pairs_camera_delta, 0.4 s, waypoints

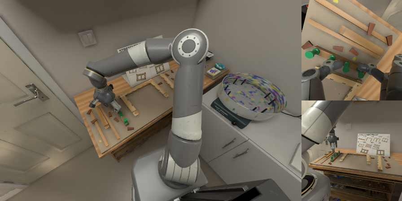R -256 45 735, -5 61 79, -88 -40 26, 39, tips 0 -37 164, 30 122 160, 0 25 159, -30 118 162. Camera 691, 0 -63 -78

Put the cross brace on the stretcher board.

position x=-30 y=+4 z=+0 rotation rx=+0.2 ry=-15.4 rz=-18.5 grip=-1 thumb thumb_x=+0 thumb_y=+5 thumb_z=-6 index index_x=+0 index_y=+2 index_z=-3 middle middle_x=+0 middle_y=+3 middle_z=+1 ring ring_x=+0 ring_y=+6 ring_z=-6
